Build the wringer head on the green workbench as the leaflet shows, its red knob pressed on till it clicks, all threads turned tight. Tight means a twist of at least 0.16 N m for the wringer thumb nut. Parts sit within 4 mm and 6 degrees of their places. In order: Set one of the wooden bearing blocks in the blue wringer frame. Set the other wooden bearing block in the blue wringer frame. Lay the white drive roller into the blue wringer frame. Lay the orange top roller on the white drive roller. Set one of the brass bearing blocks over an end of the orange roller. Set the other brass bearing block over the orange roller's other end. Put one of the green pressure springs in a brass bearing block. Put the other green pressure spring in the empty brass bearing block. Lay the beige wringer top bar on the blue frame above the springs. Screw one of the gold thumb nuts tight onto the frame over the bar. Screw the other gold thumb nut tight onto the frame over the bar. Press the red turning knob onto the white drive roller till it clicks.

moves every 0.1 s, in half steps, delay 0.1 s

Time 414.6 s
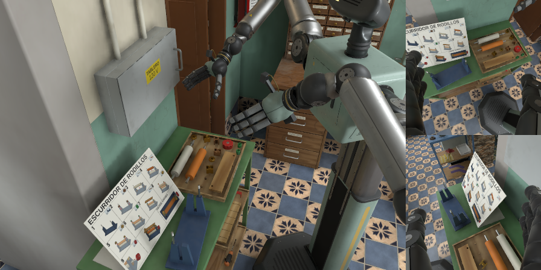C539 R491676526444546431423502564126t500425645i523574647m500574647r477574647e583600616 L533646440445567549568502574126t500576645i523426647m500426647r477426647e602627344

B513534567
B511530560
B510525550
B508520540
B506514528
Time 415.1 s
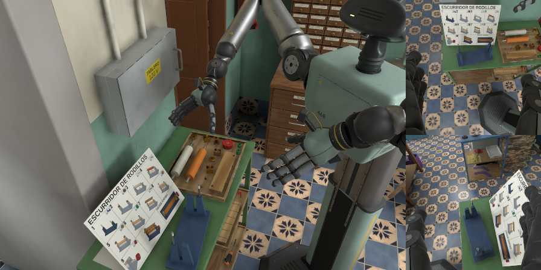C539 R485675473462546420410502544126t500425645i523574647m500574647r477574647e553599582 L547646399435567535548501588126t500576645i523426647m500426647r477426647e637627324

B503507514
hold
hold
hold
hold
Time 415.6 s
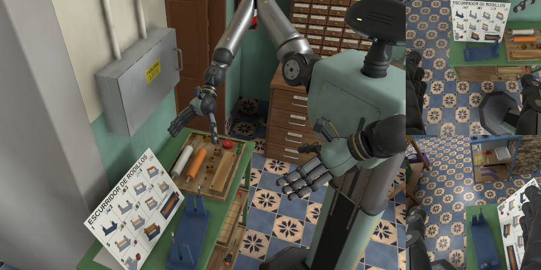C539 R486675462466546418408502539126t500425645i523574647m500574647r477574647e547599574 L551645392433567531543502590126t500576645i523426647m500426647r477426647e645627320

hold
hold
L504498498
hold
hold
